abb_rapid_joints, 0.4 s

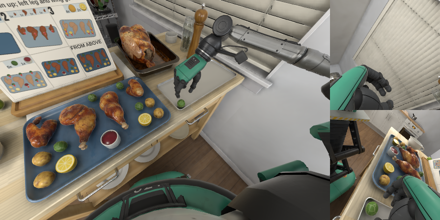R joints 80 66 -74 109 118 -77 -66, 402 -180 80, 0 0 -100, -26 96 0, 27, tips 15 17 124, 15 76 125, 7 43 74, -10 41 66, -22 39 60. L joints 126 78 -105 120 -38 4 143, 521 141 382, 60 -62 -51, -37 34 -86, 14, tips 15 -32 124, 24 -62 125, 6 -61 125, -10 -40 66, -21 -39 60. Torso joints 269. Base. Head -14 49. Camera 116 -19 412, 55 -16 -82, -25 -97 2
T_ROB_R: MoveAbsJ [80.5,65.5,-74.4,108.9,117.9,-77.3,-65.7], vmax, fine, tool0;
T_ROB_R: g_MoveTo 27.3;
T_ROB_R: Set_thumb [14.8,17.3,124.4];
T_ROB_R: Set_index [15.1,76.1,125.4];
T_ROB_R: Set_middle [6.6,43.1,73.7];
T_ROB_R: Set_ring [-9.7,40.5,65.7];
T_ROB_R: Set_little [-21.6,39.4,59.8];
T_ROB_L: MoveAbsJ [126.1,78.3,-104.7,120.0,-38.2,4.4,142.7], vmax, fine, tool0;
T_ROB_L: g_MoveTo 14.1;
T_ROB_L: Set_thumb [15.2,-32.4,124.2];
T_ROB_L: Set_index [24.0,-61.6,125.2];
T_ROB_L: Set_middle [6.2,-61.4,125.4];
T_ROB_L: Set_ring [-9.9,-40.1,65.8];
T_ROB_L: Set_little [-21.5,-39.0,59.5];
Set_torso [268.6];
Set_base [0.0,0.0,0.0];
Set_head [-14.3,49.5];

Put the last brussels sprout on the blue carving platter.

T_ROB_R: MoveAbsJ [77.5,65.5,-75.6,109.5,115.7,-74.3,-66.8], vmax, fine, tool0;
T_ROB_R: g_MoveTo 27.1;
T_ROB_R: Set_thumb [14.3,17.1,124.3];
T_ROB_R: Set_index [15.4,76.5,125.4];
T_ROB_R: Set_middle [6.6,43.1,73.8];
T_ROB_R: Set_ring [-9.7,40.6,65.2];
T_ROB_R: Set_little [-21.5,39.5,59.8];
T_ROB_L: MoveAbsJ [126.2,78.3,-104.8,120.0,-38.2,4.4,142.8], vmax, fine, tool0;
T_ROB_L: Set_thumb [14.9,-31.7,123.9];
T_ROB_L: Set_index [23.6,-61.4,125.5];
T_ROB_L: Set_middle [6.2,-61.8,125.4];
T_ROB_L: Set_ring [-9.9,-40.1,66.3];
T_ROB_L: Set_little [-21.0,-38.9,60.0];
